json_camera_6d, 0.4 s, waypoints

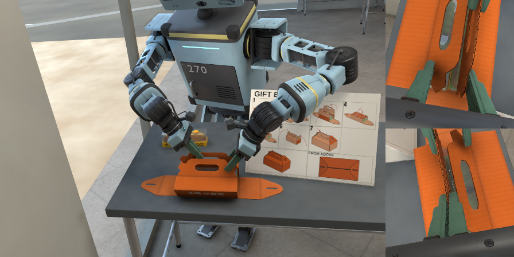R 23 89 1118, 65 71 27, -18 48 -86, 1. L 120 115 1093, -49 71 50, 18 -48 86, 42. Base. Camera 732, -9 -88 -47
{"right": {"position": [0.023, 0.089, 1.118], "rotation": [0.737, -0.514, -0.440, -0.176, 0.483, -0.858], "gripper": 0.001}, "left": {"position": [0.120, 0.115, 1.093], "rotation": [-0.855, -0.509, -0.103, 0.182, -0.480, 0.858], "gripper": 0.042}, "base": [0.000, 0.000, 0.000]}

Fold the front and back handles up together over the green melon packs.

{"right": {"position": [0.023, 0.092, 1.117], "rotation": [0.735, -0.510, -0.446, -0.185, 0.482, -0.856], "gripper": 0.016}, "left": {"position": [0.120, 0.116, 1.093], "rotation": [-0.854, -0.509, -0.105, 0.183, -0.484, 0.856], "gripper": 0.042}, "base": [0.000, 0.000, 0.000]}
